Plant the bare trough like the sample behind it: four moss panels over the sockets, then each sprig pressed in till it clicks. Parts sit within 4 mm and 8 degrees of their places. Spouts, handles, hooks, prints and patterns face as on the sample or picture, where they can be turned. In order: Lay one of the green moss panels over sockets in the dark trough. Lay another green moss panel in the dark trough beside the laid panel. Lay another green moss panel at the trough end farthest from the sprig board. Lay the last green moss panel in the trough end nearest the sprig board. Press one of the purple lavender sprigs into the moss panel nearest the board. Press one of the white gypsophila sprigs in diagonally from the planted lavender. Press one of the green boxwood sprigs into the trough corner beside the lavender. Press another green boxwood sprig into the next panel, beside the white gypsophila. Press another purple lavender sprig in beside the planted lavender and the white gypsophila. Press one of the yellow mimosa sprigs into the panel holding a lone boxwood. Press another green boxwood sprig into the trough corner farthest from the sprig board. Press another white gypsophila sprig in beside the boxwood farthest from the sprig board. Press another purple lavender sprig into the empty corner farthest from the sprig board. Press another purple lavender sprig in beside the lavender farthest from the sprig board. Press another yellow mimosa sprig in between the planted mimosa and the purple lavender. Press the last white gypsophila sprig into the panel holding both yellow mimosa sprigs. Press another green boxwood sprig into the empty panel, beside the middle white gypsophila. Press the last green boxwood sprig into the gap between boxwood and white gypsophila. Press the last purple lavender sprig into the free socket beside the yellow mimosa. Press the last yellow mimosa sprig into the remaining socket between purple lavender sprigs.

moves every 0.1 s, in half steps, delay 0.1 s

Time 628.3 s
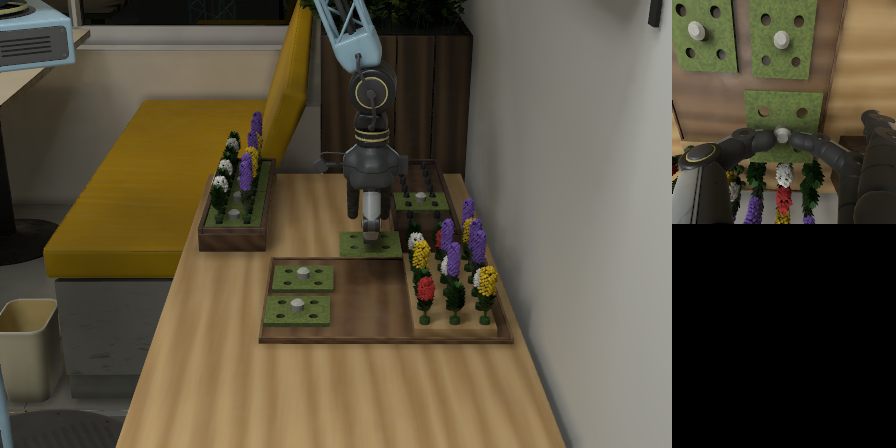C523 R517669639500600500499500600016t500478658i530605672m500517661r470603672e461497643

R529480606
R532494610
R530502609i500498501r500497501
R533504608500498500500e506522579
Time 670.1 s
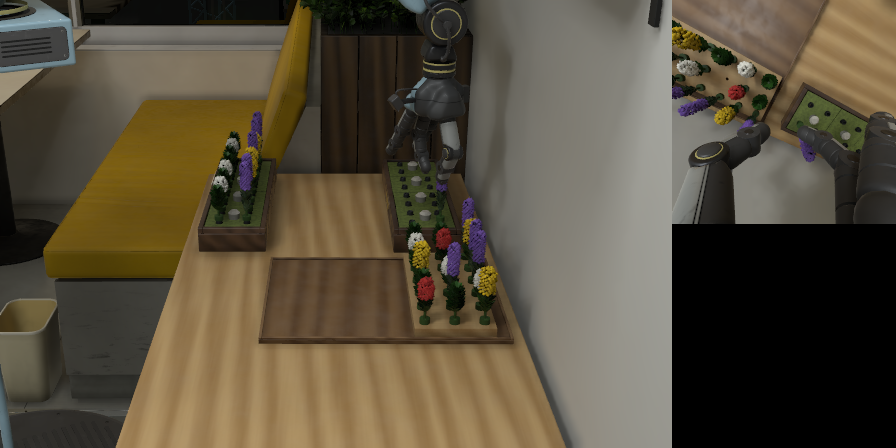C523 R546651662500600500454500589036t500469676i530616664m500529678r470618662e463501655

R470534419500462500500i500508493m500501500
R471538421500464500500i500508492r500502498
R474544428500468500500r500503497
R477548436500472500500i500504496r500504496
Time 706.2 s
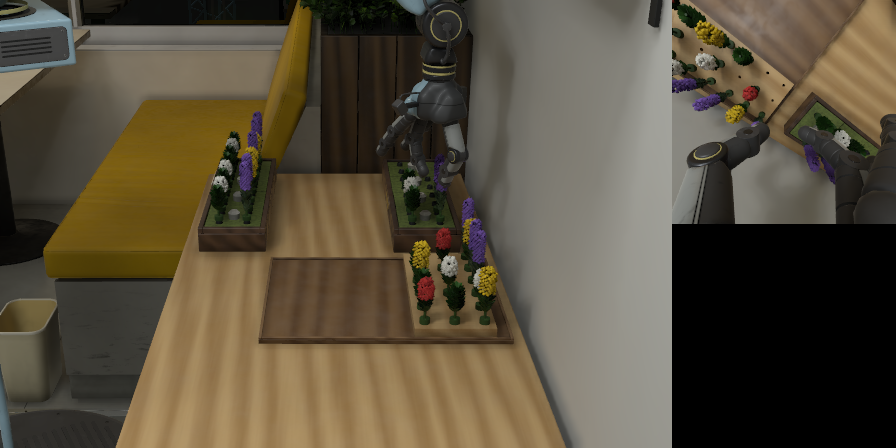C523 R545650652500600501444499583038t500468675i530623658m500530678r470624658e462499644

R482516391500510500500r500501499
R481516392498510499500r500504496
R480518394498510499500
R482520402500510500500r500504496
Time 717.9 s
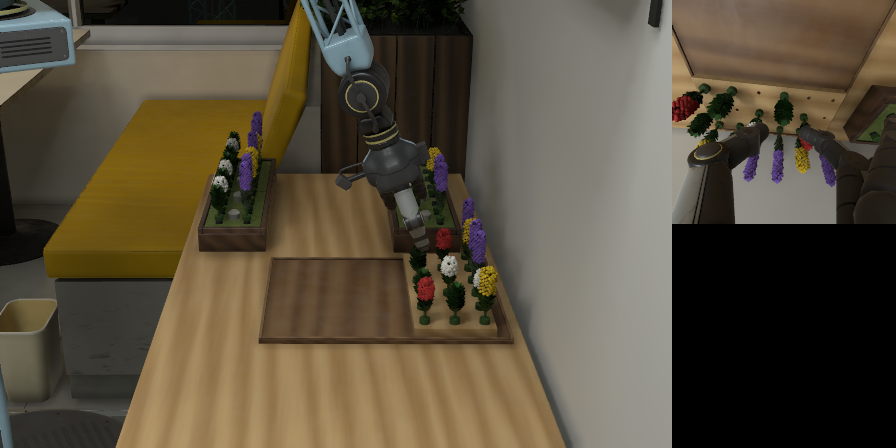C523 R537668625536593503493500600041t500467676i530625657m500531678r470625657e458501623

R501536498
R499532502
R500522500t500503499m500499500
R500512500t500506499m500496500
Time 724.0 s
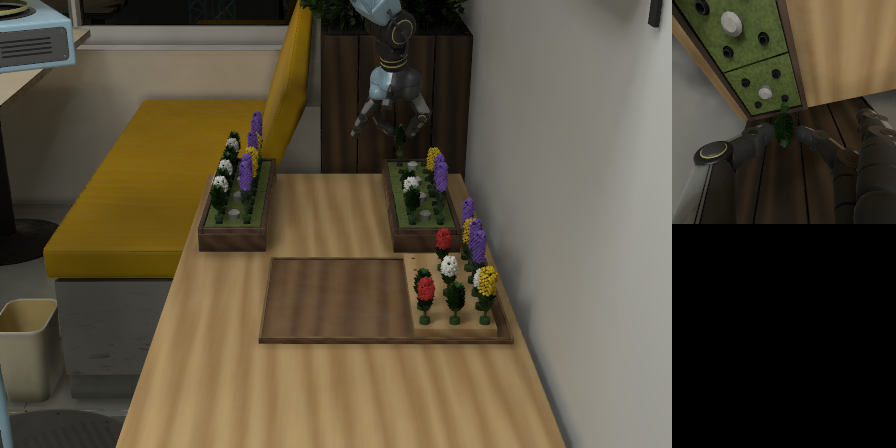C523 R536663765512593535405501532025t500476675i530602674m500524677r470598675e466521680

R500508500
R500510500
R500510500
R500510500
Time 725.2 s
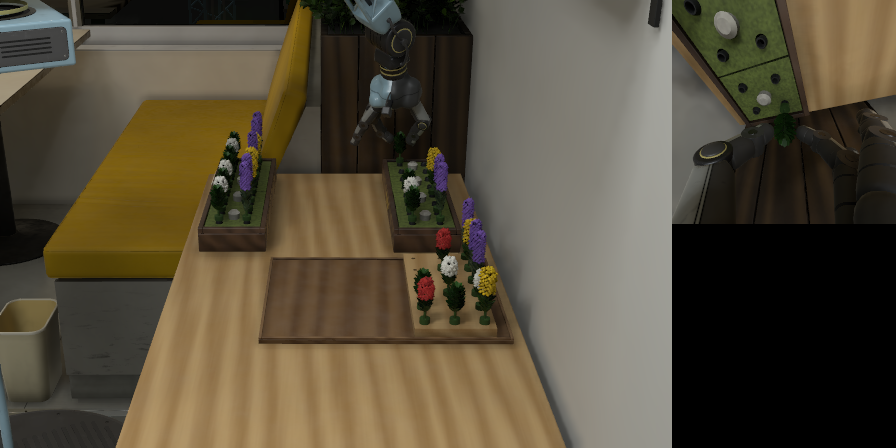C523 R536667765512593535405501532029t500474676i530602674m500526678r470598675e467524680

hold
hold
R498512499
R497520501503498499500
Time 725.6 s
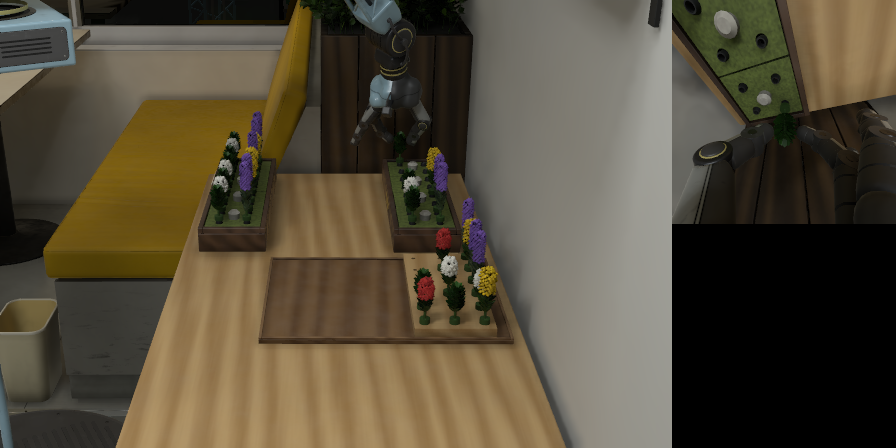C523 R536667765513593535405501532030t500474676i530602674m500527678r470598675e467525680

R497520501
hold
R497506498
R497498498
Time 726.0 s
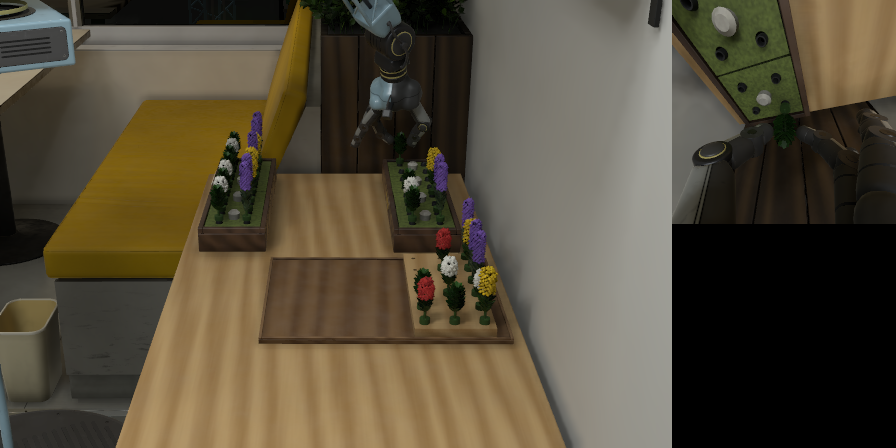C523 R536668766513592536405501531030t500473676i530602674m500526677r470598675e468526679

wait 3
Rt500505498m500493498
Rt500501500m500500501
R498502499t500499500m500501500
R498500499m500501500
R498488499t500499500m500501500
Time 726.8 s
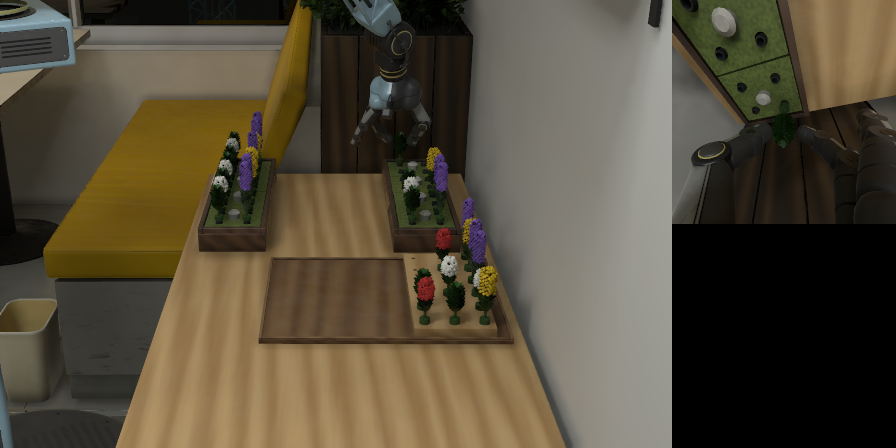C523 R536668766512593536405501531033t500471676i530602674m500527678r470598675e467525679

R499470497t500501500m500499500
R501440489497502501500t500499500m500502500
R502418476497504501500t500499499
R504410452497506501500t500497500i500509494m500501500r500511494
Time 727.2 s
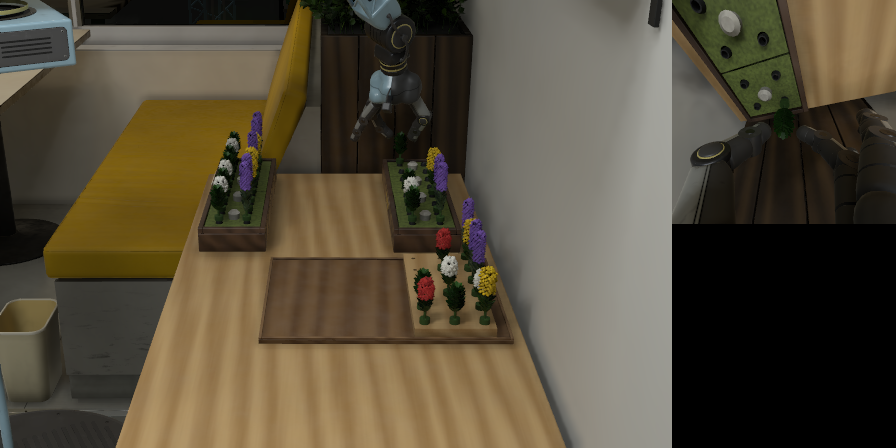C523 R536660764513593535405501532035t500470676i530602674m500528678r470598675e466516677

R506422425496508502500i500514491m500501500r500516490
R509444404495512504500t500499500i500514490r500515490
R510468393495514504500i500513490r500513491
R512486387494514503500i500510492r500513490
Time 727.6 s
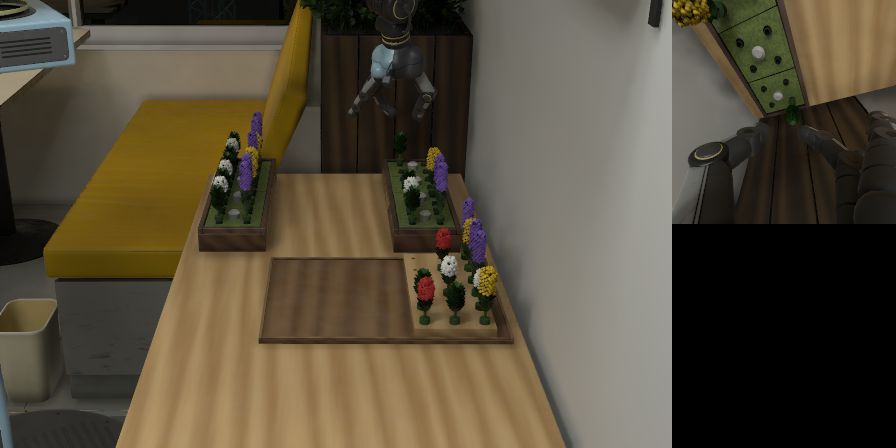C523 R537646749514594532408501538038t500468676i530615665m500529678r470612667e463503667

R511496384494514503500i500508493r500510492
R511500384494514503500i500505496
R511502384495514504500
R511500384495514504500r500503497e493482452
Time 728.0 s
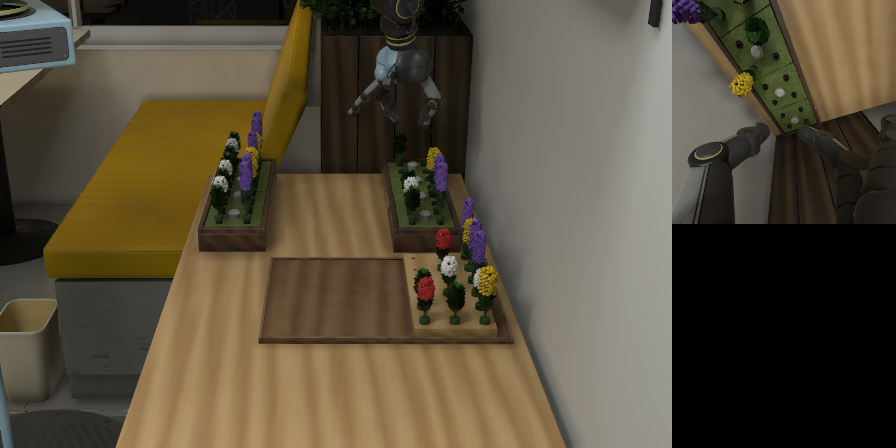C523 R539645729515595527411501546038t500468676i530623658m500529678r470622659e462499659

R511498384494514503500e491482456
R510500386494514503500e493486457
R511502384494514503500r500504496
R514500383495514504500
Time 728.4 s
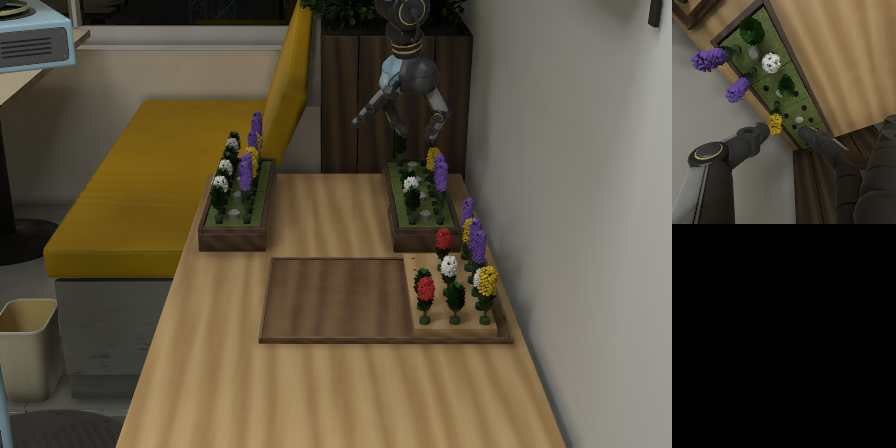C523 R541645705515596523416500554038t500468676i530625657m500529678r470622660e460496649

R511500384495514504500
R511500384495514504500
R511500384495514504500
R513500385495514504500
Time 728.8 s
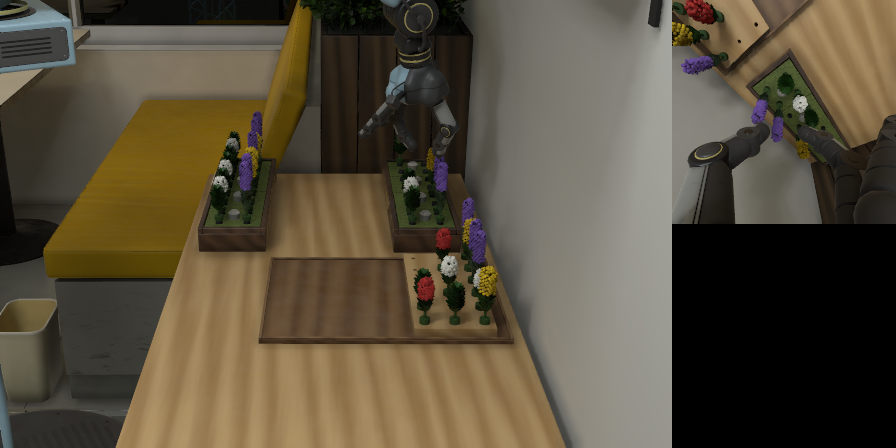C523 R544645679515597518422500563038t500468676i530625657m500529678r470622659e458495635

R512500387495514504500
R510500386495516504500
R511502384494516506500
R512500382494514506500
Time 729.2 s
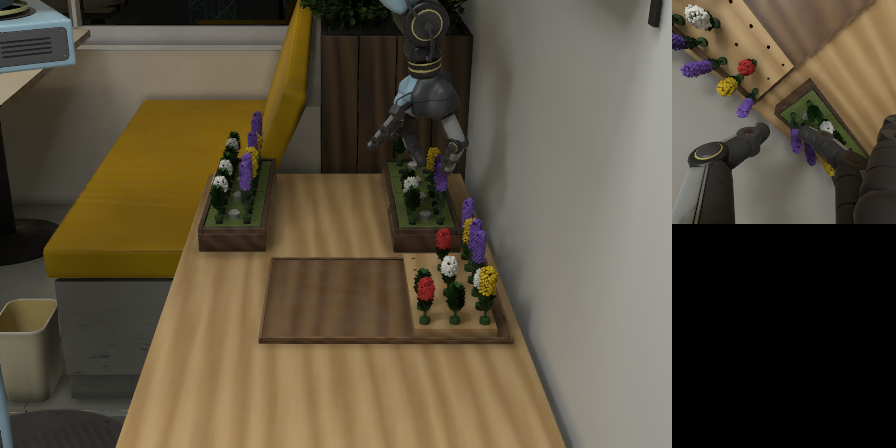C523 R546646659513598514428500570038t500468676i530625657m500529678r470622659e457496627

R513502385495514504500
R513506385495514504500e496516466
R511514389495514504500
R510532393495514504500
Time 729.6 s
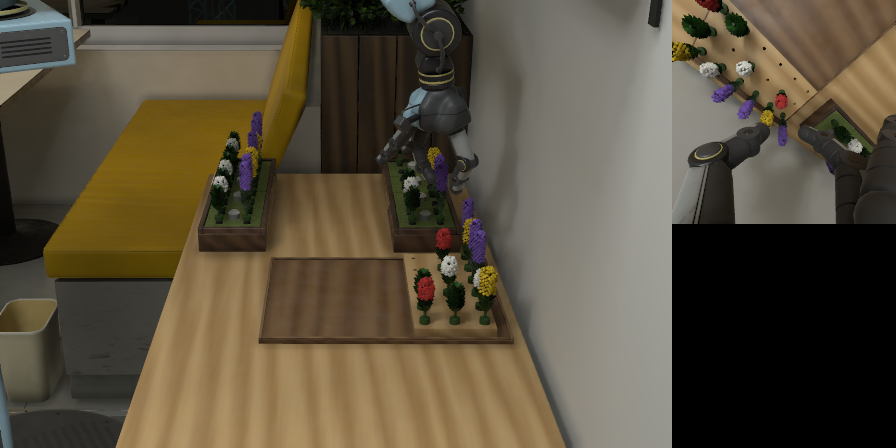C523 R549646632511599510437499577038t500468676i530625657m500529678r470622659e456500617

R509552404495512504500
R506574425496510502500
R506582453497506501500
R503570479
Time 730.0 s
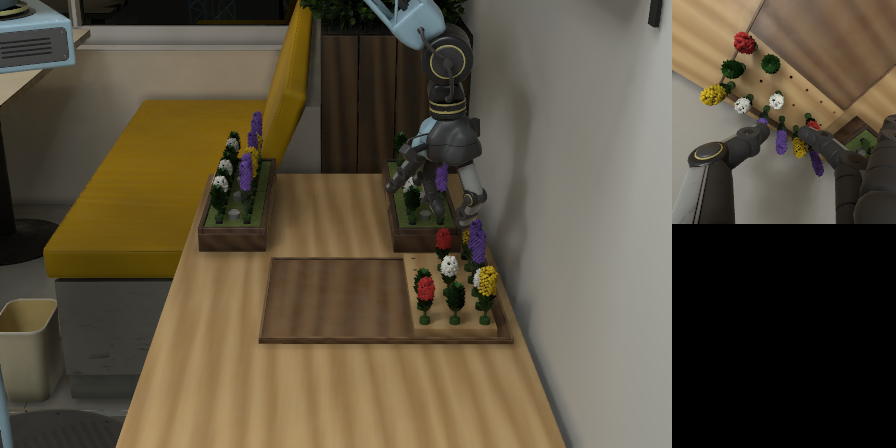C523 R550655616509599507442499582038t500468676i530625657m500529678r470622659e458509612

R499548493
R501522498
R499508502
hold
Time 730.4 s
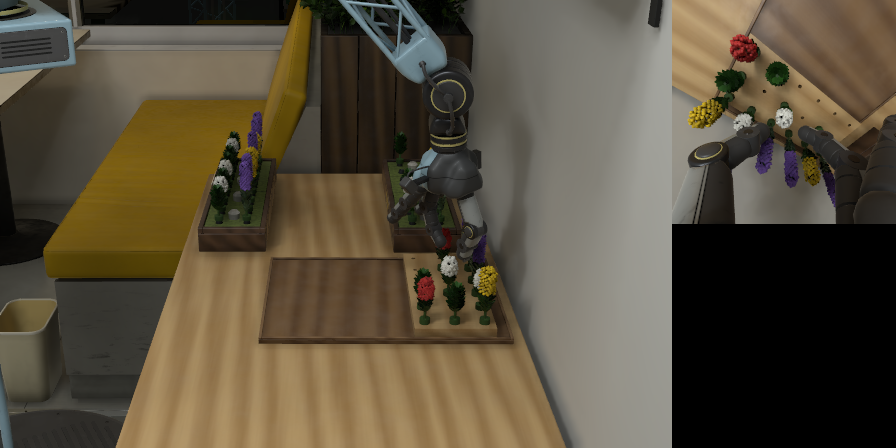C523 R551666613509599506443500582038t500468676i530625657m500529678r470622659e461517611

hold
hold
hold
R497508501
R497518501
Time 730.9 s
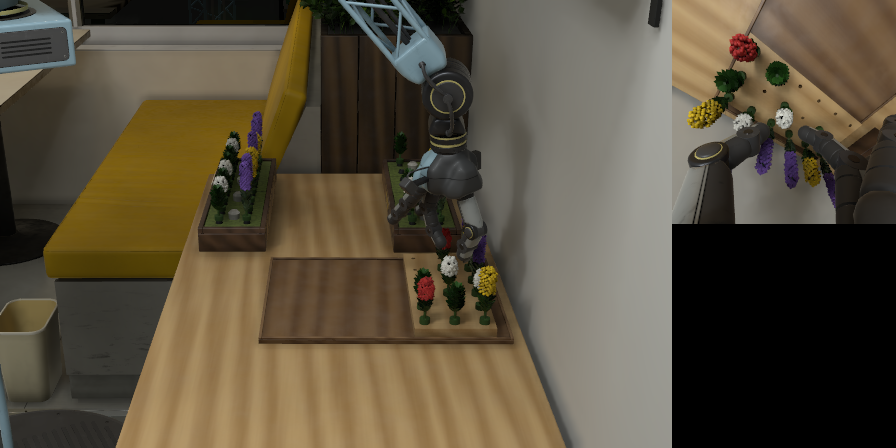C523 R551666613509599506443500582038t500468676i530625657m500529678r470622659e461517611

R497530501
R500536500
R500532500
R500524500t500502500m500499500r500503497
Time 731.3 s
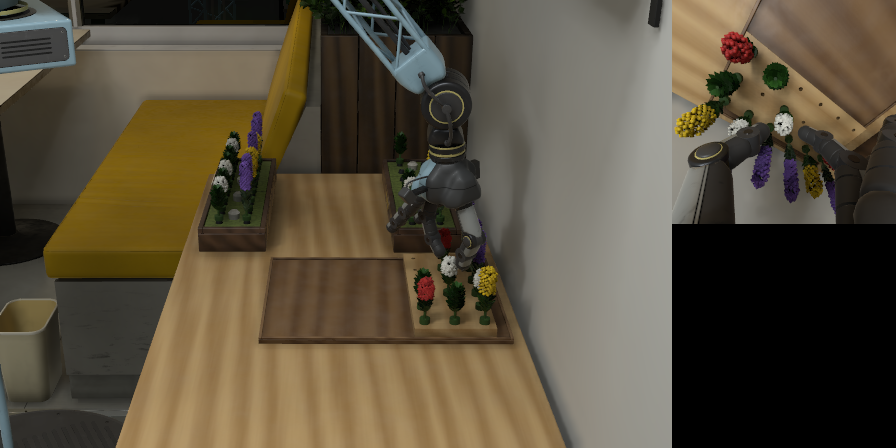C523 R550672613509599506443500582038t500468676i530625657m500529678r470622659e462522611

R500510500t500506500m500495500
R499506502
Rt500505500m500495500r500503497
Rt500502499m500498499
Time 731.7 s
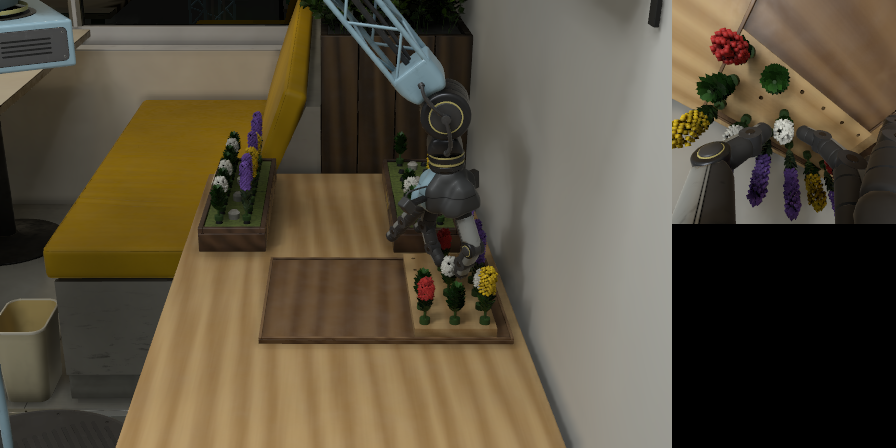C523 R550675613509599506443500582031t500472676i530625657m500527678r470621660e462524611

Rt500505498i500498502m500492497r500501499
R500500500t500508497i500494505m500487496r500498502
R500488500t500509497i500491508m500485495r500494505
R500470500t500509497i500491507m500486496r500492506
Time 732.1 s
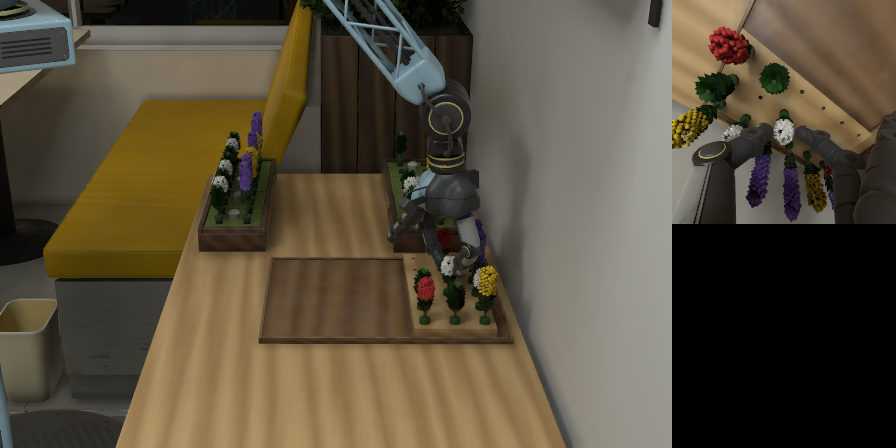C523 R550675613509599506443500582028t500474675i530621660m500525677r470619662e462524611

R500438500i500492506r500492506
R499412502t500509497i500492506r500493505
R497394510i500492505r500494504
R495390520i500492505
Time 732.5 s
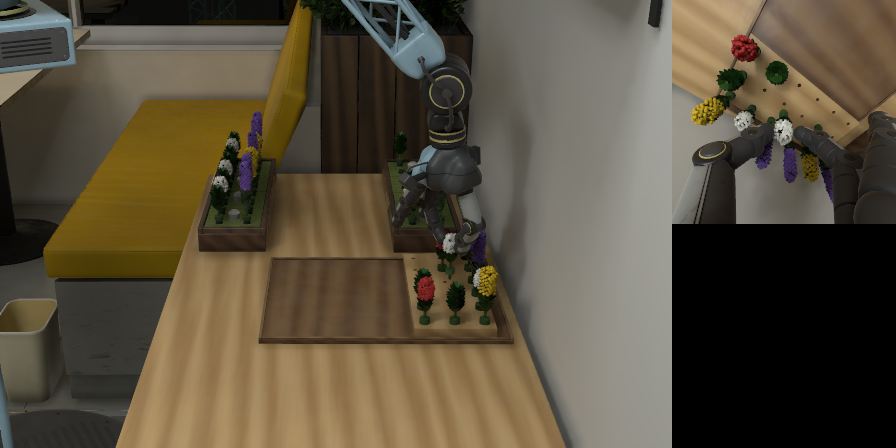C523 R550659614509599506443500582025t500475675i530610669m500523677r470610669e459511611

R495396541501498503500
R495408562501496503500t500508498i500494503m500488496r500497502
R493432586i500494503r500497502
R490454602500494500500
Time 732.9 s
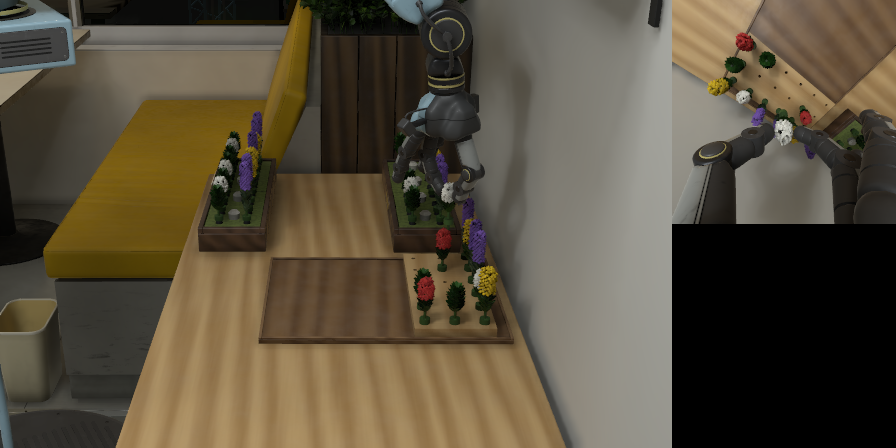C523 R549640625509599506442500581024t500475675i530602673m500523677r470606672e454496617

R489478611500494500500t500508498i500494503m500487496
R490492614500494500500
R489502616501494503500
R489504616501494503500i500497501
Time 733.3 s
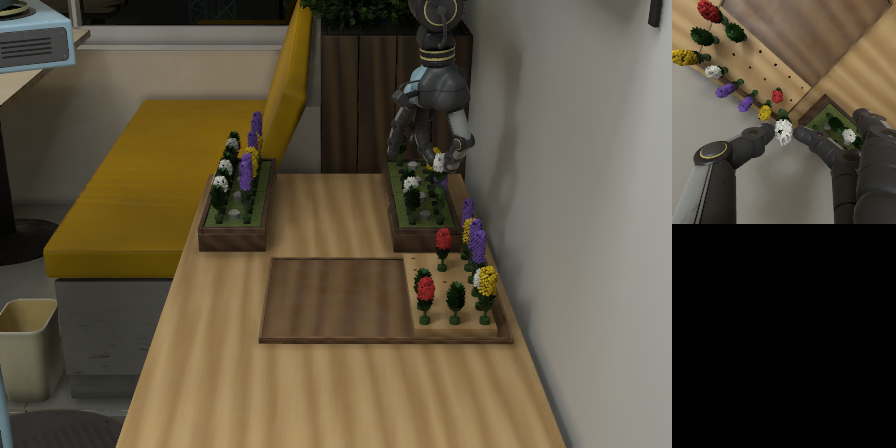C523 R547638647509599507438500579024t500476675i530597676m500523677r470604672e455491629

R487504615500494500500e509492572
R487504615500494500500
R486502617500492500500
R487504615
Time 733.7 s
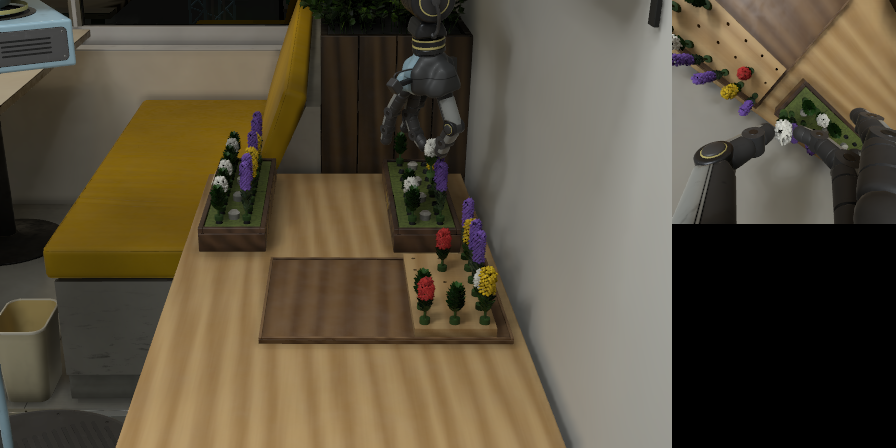C523 R544639671508599507435500576024t500476675i530595676m500523677r470604672e457491643

R490504614500494500500
R489504616500494500500
R488504618500492500500
R487504615500494500500
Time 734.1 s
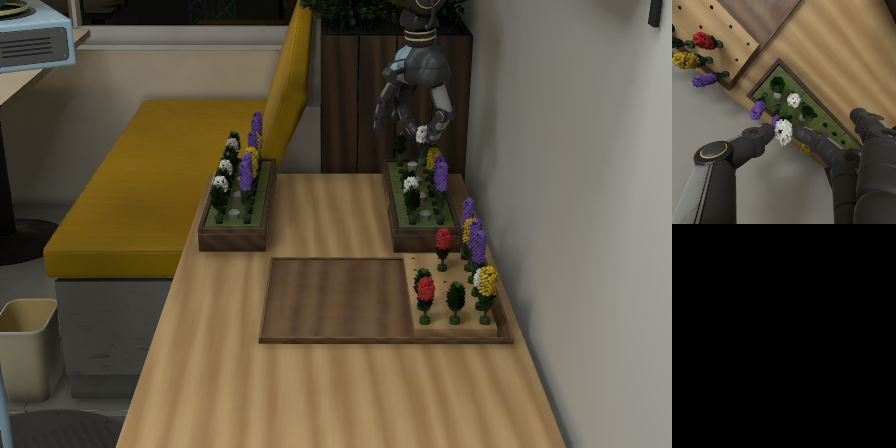C523 R542640694507599507432500573024t500476675i530595676m500522677r470604672e458492657

R488502613501494498500
R488502613501494498500
R489502616500494500500
R489504616500494500500
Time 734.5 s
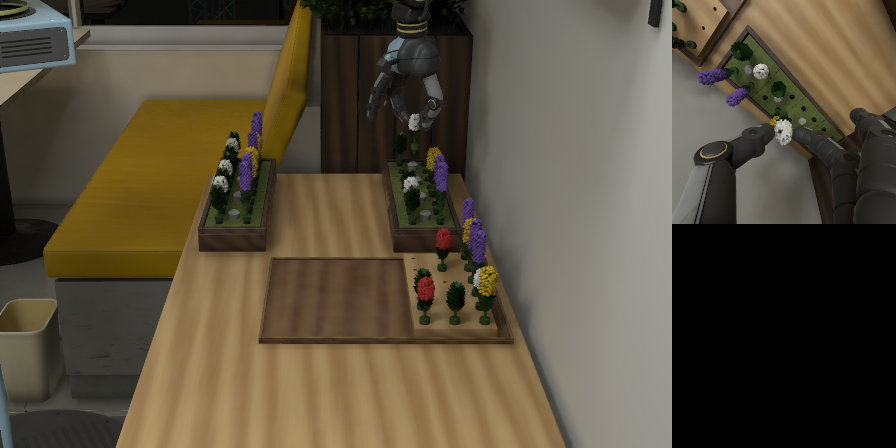C523 R540640717507599507429500570024t500476675i530595676m500522677r470604672e458494670

R489508616500494500500
R488512613500494500500
R488524610500494500500
R489540604501494498500
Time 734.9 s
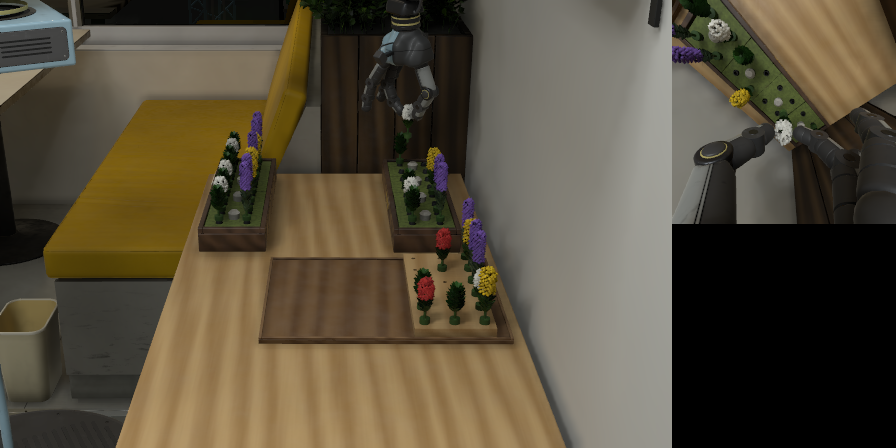C523 R537642737507600507426500568024t500476675i530595676m500522677r470604672e458498681

R492560583501494498500
R495570557
R498564529
R499544513
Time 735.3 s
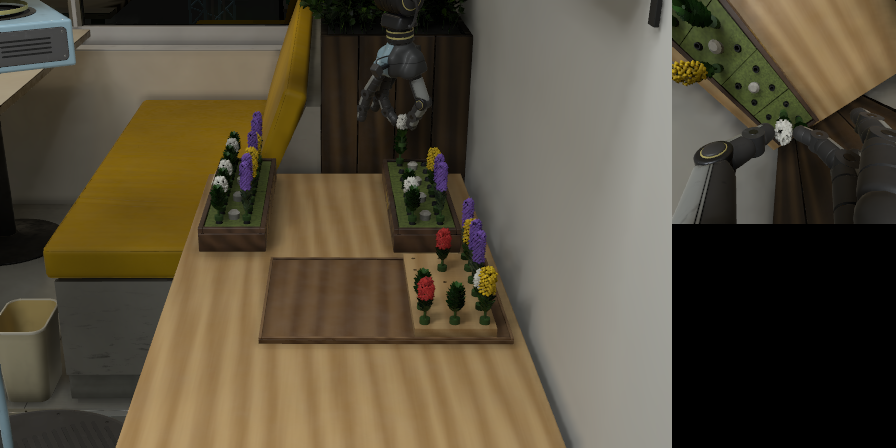C523 R536654752506600507424500565024t500476675i530595676m500523677r470604672e459510692

R499520502
R500506500
hold
hold
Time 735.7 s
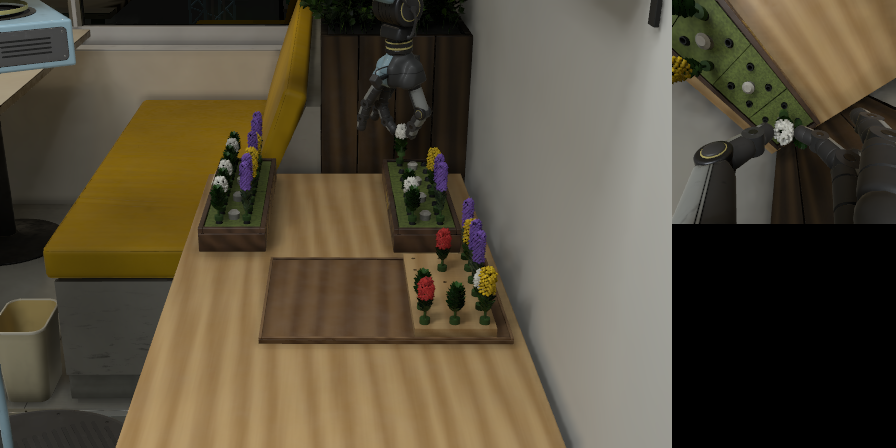C523 R536658754507599508424500565026t500475676i530595676m500524678r470604672e460514694

hold
hold
hold
R502508501
R501516503503500499500
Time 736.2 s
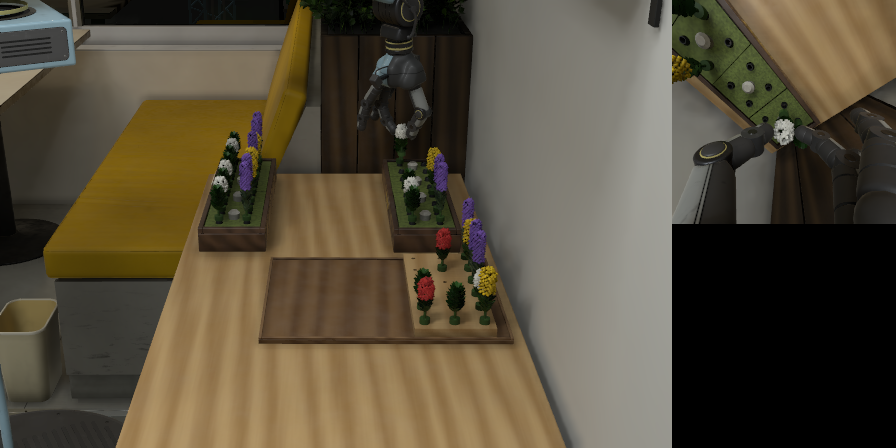C523 R536658753507599508424500565028t500474676i530595676m500525678r470604672e460515694

R501526503
R500528500
R500526500
R499522502
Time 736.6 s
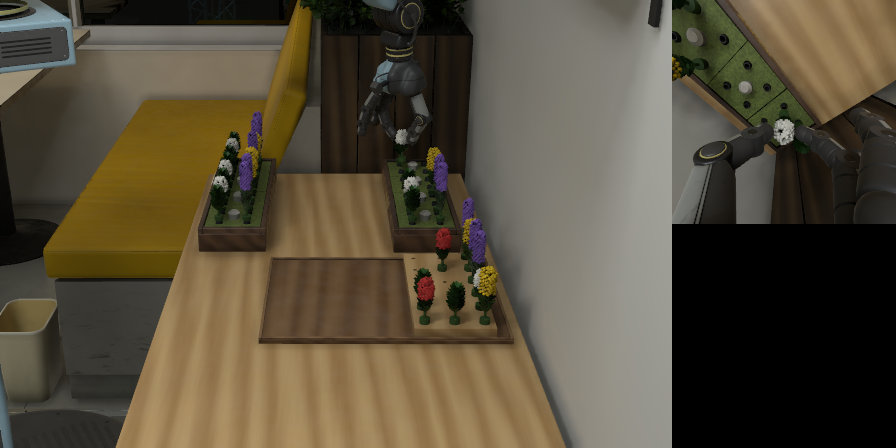C523 R536663754507599509424500565028t500474676i530595676m500525678r470604672e462519694

R500516500
R498516499
R498514499
R500512500
